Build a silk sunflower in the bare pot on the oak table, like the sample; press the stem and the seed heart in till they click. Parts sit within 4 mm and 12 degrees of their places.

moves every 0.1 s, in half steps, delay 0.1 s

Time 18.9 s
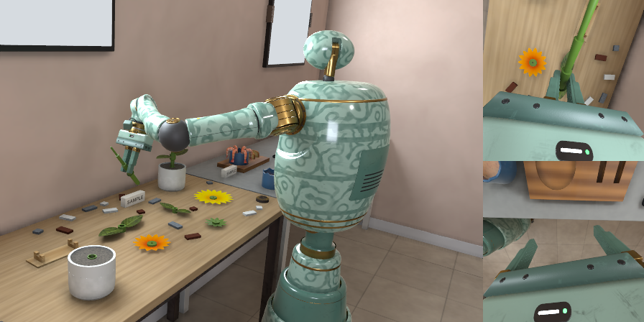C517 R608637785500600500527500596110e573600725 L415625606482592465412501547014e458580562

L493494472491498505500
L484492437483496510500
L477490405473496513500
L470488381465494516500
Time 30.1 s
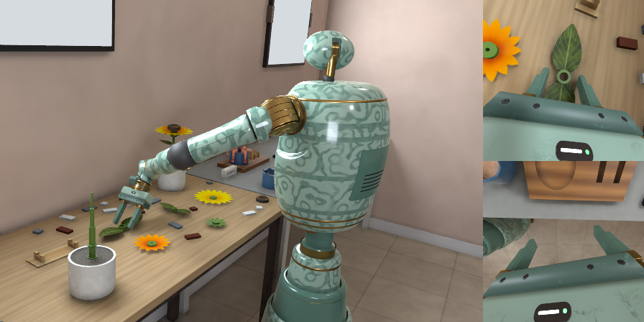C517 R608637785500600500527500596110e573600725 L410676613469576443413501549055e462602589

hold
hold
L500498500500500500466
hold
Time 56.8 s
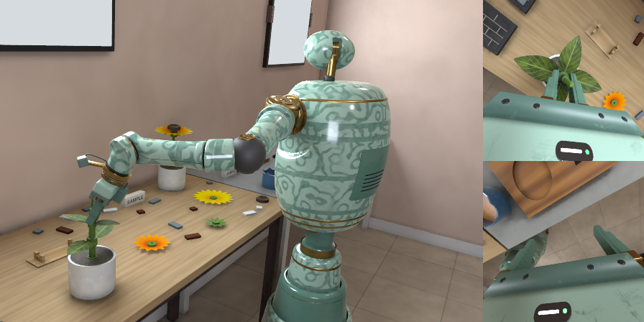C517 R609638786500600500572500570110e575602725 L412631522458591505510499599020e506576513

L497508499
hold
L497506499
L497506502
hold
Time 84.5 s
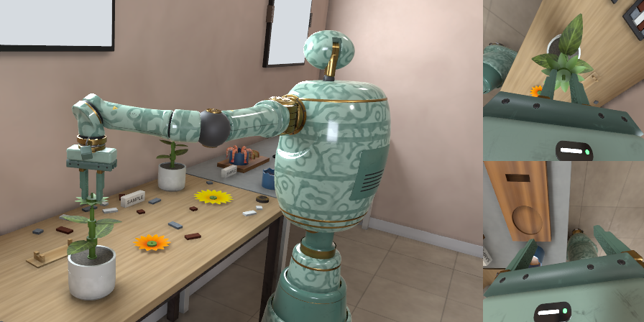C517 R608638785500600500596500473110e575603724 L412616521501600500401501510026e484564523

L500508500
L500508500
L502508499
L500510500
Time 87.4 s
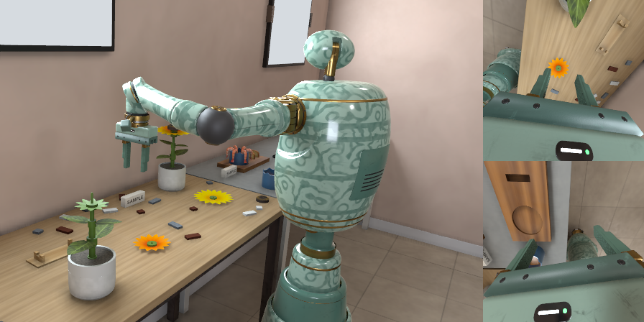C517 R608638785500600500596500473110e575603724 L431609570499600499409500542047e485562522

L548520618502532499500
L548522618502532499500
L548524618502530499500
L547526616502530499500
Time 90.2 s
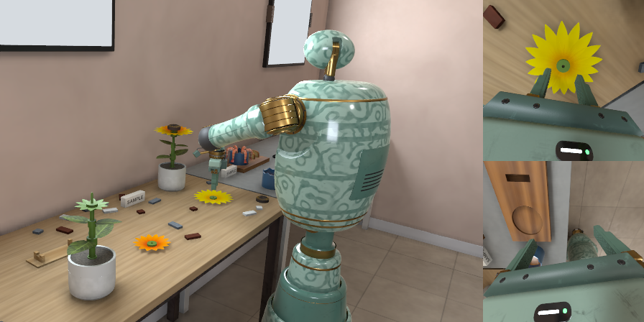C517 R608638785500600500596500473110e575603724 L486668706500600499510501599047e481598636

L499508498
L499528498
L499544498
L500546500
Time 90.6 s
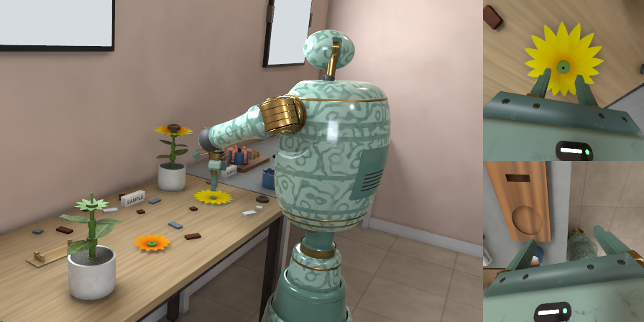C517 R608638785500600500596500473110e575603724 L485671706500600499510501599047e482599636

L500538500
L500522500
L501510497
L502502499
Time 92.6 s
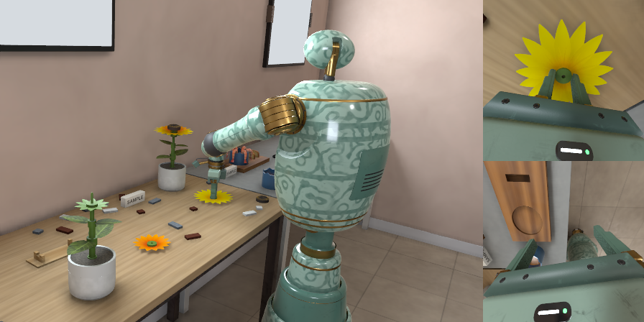C517 R608638785500600500596500473110e575603724 L485677706500600499510501600031e485602637

L489394474500494500500e438452469
L482386453500488500500
L475394433497482499500
L467402415497476499500
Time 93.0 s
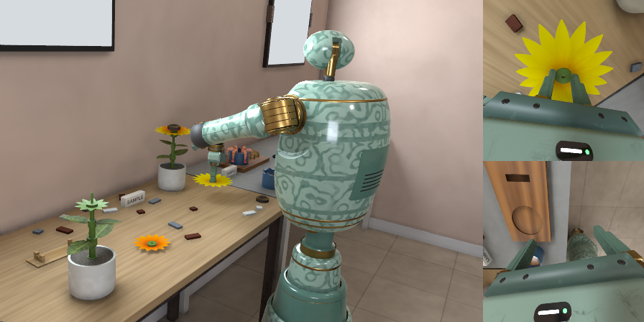C517 R608638785500600500596500473110e575603724 L483656701499600501505499600031e472593629

L464414406497472499500
L459424399499470498500
L457432395498470497500
L456438389496470498500
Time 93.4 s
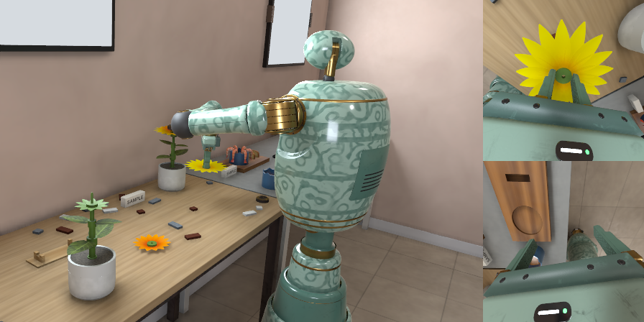C517 R608638785500600500596500473110e575603724 L475637681498600501485499599031e459582611

L456444389497470499500
L456448385497468499500
L456452385497470499500
L452454382499470498500
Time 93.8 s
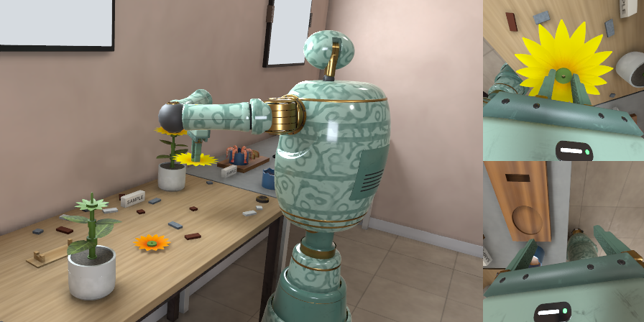C517 R608638785500600500596500473110e575603724 L466625657499600500463500593031e453572586

L453458384499470498500
L454462381497468499500
L453464379497468499500
L454466381498468501500
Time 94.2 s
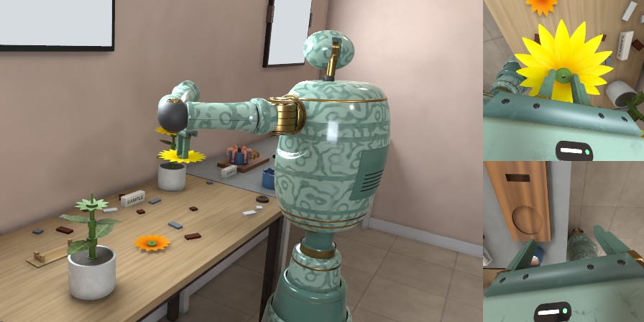C517 R608638785500600500596500473110e575603724 L456616632499600500443500582031e457566560

L453468379498470501500
L452470378500470500500
L452472378499468498500
L450474379497468499500
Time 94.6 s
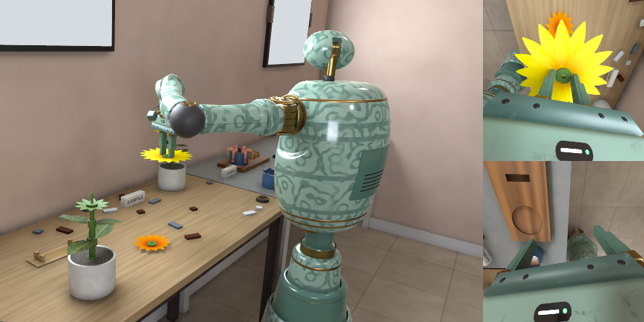C517 R608638785500600500596500473110e575603724 L446609606499600500426500567031e469564538

L449476377498470501500
L451478376498470501500
L453480375498468501500e542506464
L452482378500468500500
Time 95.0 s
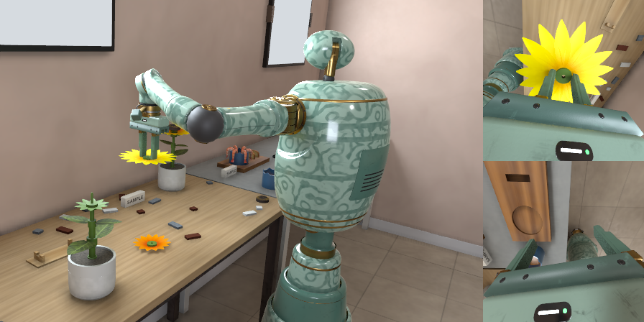C517 R608638785500600500596500473110e575603724 L435604579500600499412500548031e481563526

L449486377500468500500
L450490374498470501500
L452494373498472501500e504506495
L451502376498476501500
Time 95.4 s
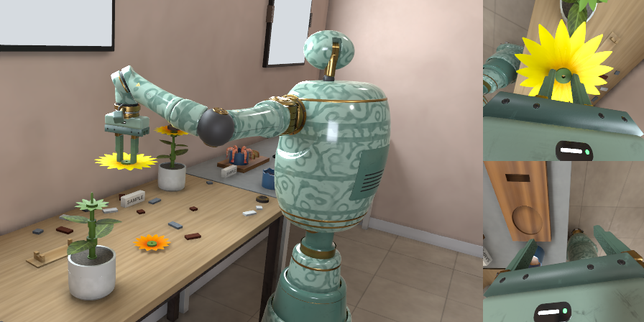C517 R608638785500600500596500473110e575603724 L425601553501600500404501526031e486563521

L451512380498480501500
R500500500 L458526392498486501500
L468536417
L481530448497498502500
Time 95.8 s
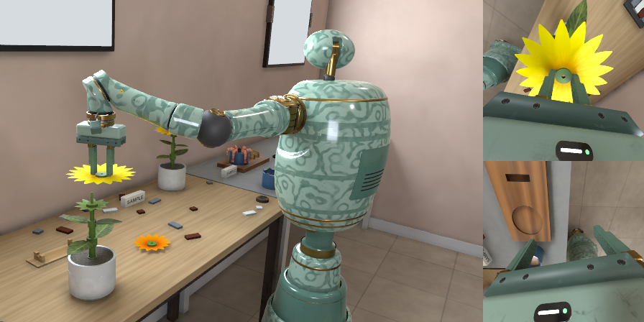C517 R608638785500600500596500473110e575603724 L415603528501600501401501512031e484564523

L491516477
L498504492
L499500498
hold
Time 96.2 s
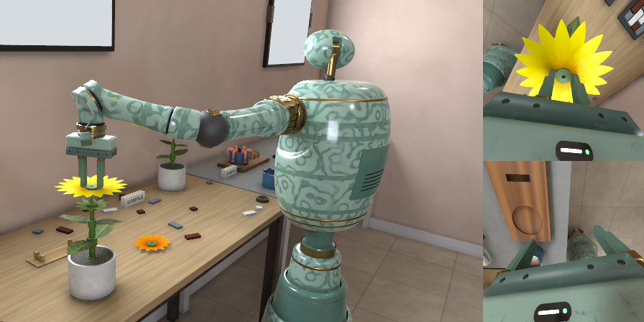C517 R608638785500600500596500473110e575603724 L412608521501600499401501511031e483565524

hold
hold
L502504499
L502508499
L502510499
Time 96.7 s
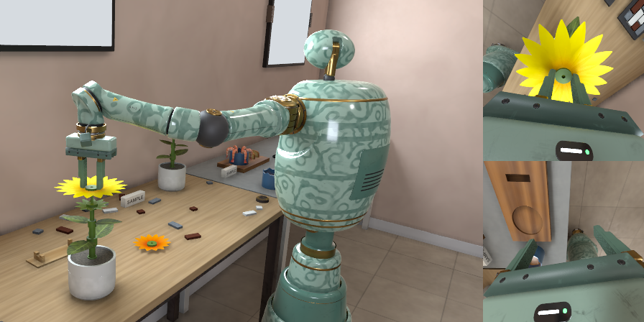C517 R608638785500600500596500473110e575603724 L412609521501600499401501511031e483565524

L500510500
L500510500
L500508500
L502508499
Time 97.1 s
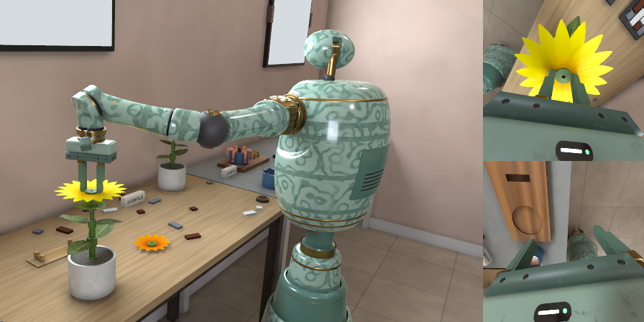C517 R608638785500600500596500473110e575603724 L412611521501600499401501511031e483565524

L502510499
L502510499
L502510499e503508498
L500510500e500510500
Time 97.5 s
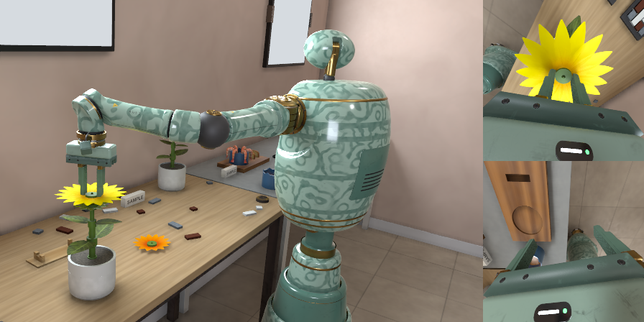C517 R608638785500600500596500473110e575603724 L412613521501600499401501511031e483565524

L500508500503500501500
L500508500
L502510499
L502510499
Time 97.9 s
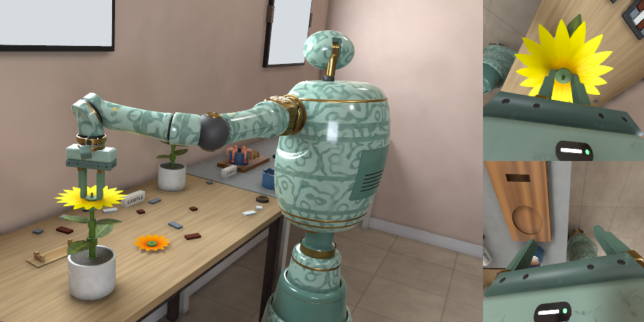C517 R608638785500600500596500473110e575603724 L412616521500600500401500511031e484567524

L500510500
hold
hold
hold
L500502500500500500513
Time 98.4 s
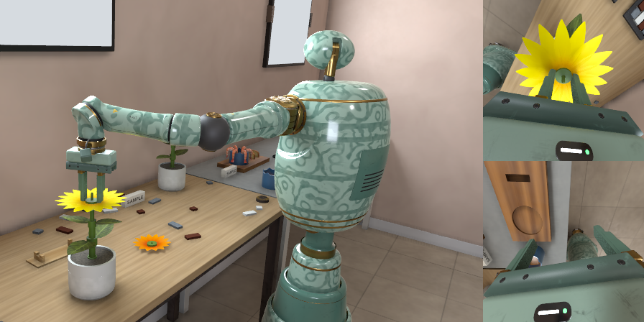C517 R608638785500600500596500473110e575603724 L412617521500600500401500511031e484567524

hold
hold
L501502497
L502488499
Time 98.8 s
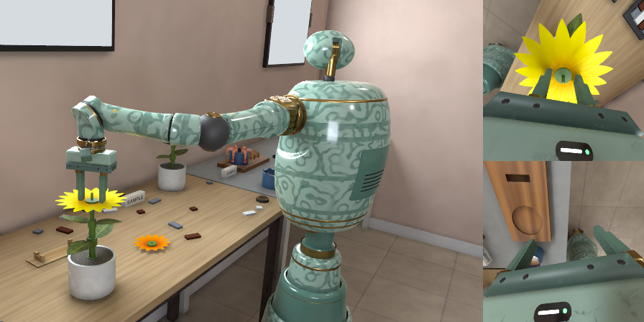C517 R608638785500600500596500473110e575603724 L412617521500600500401500511043e484567524

L502464499
L505438513
L515416538
L528418567500500500504
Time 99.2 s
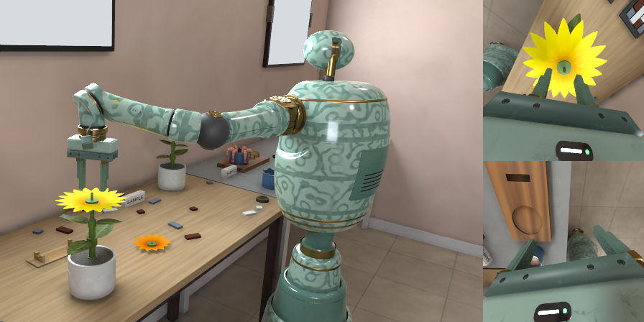C517 R608638785500600500596500473110e574603724 L413607523500600500401500511044e484566524

L538442593
L545474608499500498500
L548504613e506500494
L548534613
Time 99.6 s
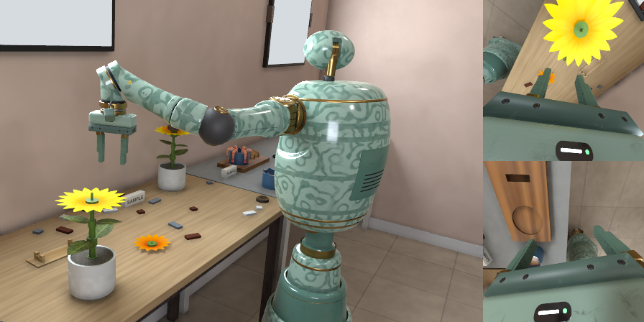C517 R608638785500600500596500473110e575603724 L421597543500600499401500511048e486563522

L544558607
L540578597
L537590587502500499500
L535598579e484510512
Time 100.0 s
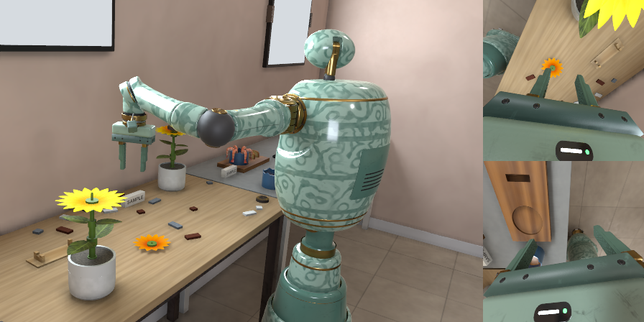C517 R608638785500600500596500473110e575603724 L430611565500600499401500511048e486564522

L532604574e477514516
L528610567
L525612559
L523616551
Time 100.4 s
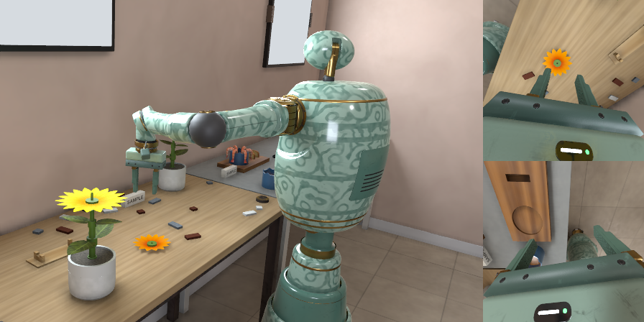C517 R608638785500600500596500473110e574603724 L436634581501600499401501510048e481566525

L522622545
L517616537
L511604523
L507578512
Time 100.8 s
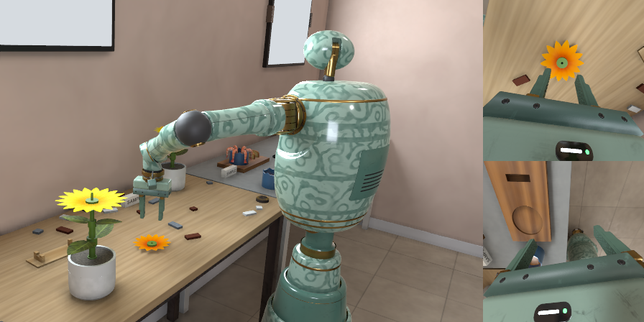C517 R608638785500600500596500473110e574603724 L440659590501600499401501510048e472568535

L505542504
L503516501
hold
hold
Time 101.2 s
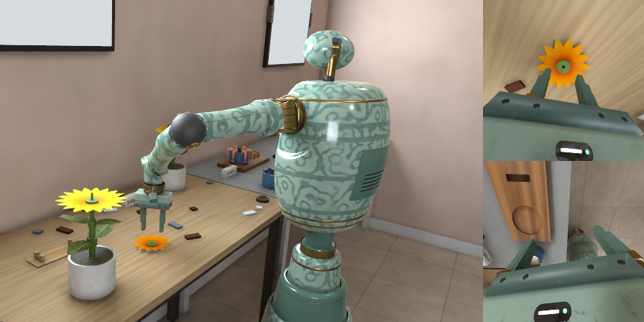C517 R608638785500600500596500473110e574603724 L440667591500600499401501510048e468571539

hold
L500522500
L500544500
L500550500e483510526
L502542499
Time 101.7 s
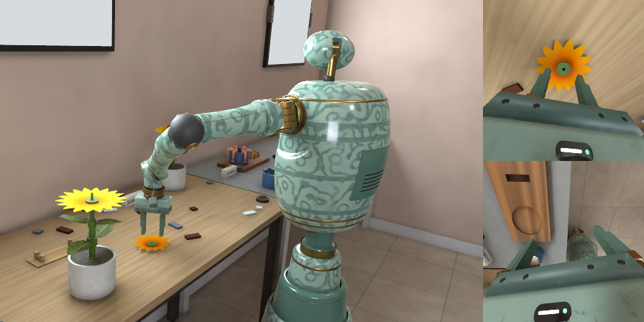C517 R608638785500600500596500473110e575603724 L440672591500600499401501510048e467572542

L500526500
L502514499
hold
hold
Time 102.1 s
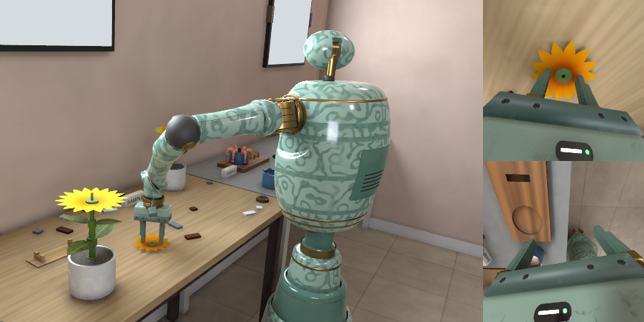C517 R608638785500600500596500473110e575603724 L440679591500600499401500510048e465574545

L500504500500500500478
hold
hold
hold
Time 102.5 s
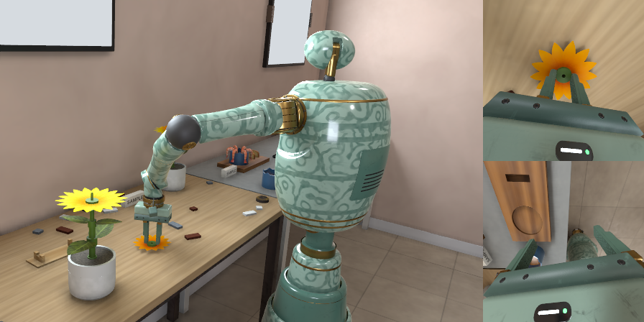C517 R608638785500600500596500473110e575603724 L440678591500600499401500510026e465574545

hold
hold
L500500500
hold
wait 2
